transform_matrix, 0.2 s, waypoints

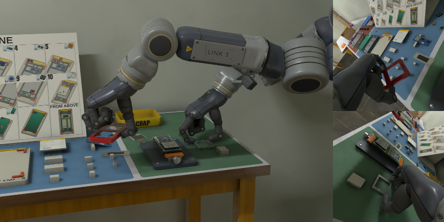R 500 -140 0, 0 0 -100, 99 13 0, 22, tips 17 22 107, 16 73 108, 6 44 64, -11 42 57, -22 42 51. L 725 24 82, 0 0 -100, -93 37 0, 28, tips 16 -17 110, 16 -76 109, 6 -45 63, -10 -43 55, -22 -42 50. Camera 704 916 375, -10 -96 -26, -99 11 -1
right matrix: -0.134 0.991 0.003 0.500 0.991 0.134 0.000 -0.140 0.000 0.003 -1.000 0.000; gripper: 0.022; thumb: 0.017 0.022 0.107; index: 0.016 0.073 0.108; middle: 0.006 0.044 0.064; ring: -0.011 0.042 0.057; little: -0.022 0.042 0.051
left matrix: -0.374 -0.927 0.003 0.725 -0.927 0.374 -0.003 0.024 0.001 -0.004 -1.000 0.082; gripper: 0.028; thumb: 0.016 -0.017 0.110; index: 0.016 -0.076 0.109; middle: 0.006 -0.045 0.063; ring: -0.010 -0.043 0.055; little: -0.022 -0.042 0.050

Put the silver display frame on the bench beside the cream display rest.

right matrix: -0.133 0.991 0.002 0.499 0.991 0.133 0.000 -0.140 0.000 0.002 -1.000 -0.001; gripper: 0.007; thumb: 0.018 0.039 0.100; index: 0.019 0.056 0.101; ring: -0.011 0.043 0.056; little: -0.022 0.042 0.052
left matrix: -0.374 -0.927 0.003 0.725 -0.927 0.374 -0.003 0.024 0.002 -0.003 -1.000 0.082; gripper: 0.013; thumb: 0.017 -0.028 0.108; index: 0.017 -0.067 0.107; middle: 0.006 -0.044 0.063; ring: -0.010 -0.043 0.056
